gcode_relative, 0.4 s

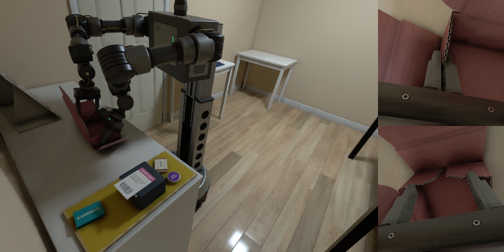R 512 -116 879, 14 1 -99, -98 -10 -15, 74. L 511 97 831, 63 6 -77, 10 -99 0, 3. Base. Camera 639 868 1407, -53 -64 -55, -80 59 9

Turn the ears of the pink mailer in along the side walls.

T1 G91 G1 X2.1 Y0.5 Z-6.8 A-0.4 B7.8 C0.0 S74.4
T2 G91 G1 X0.0 Y0.0 Z0.0 A0.0 B0.0 C0.0 S3.7
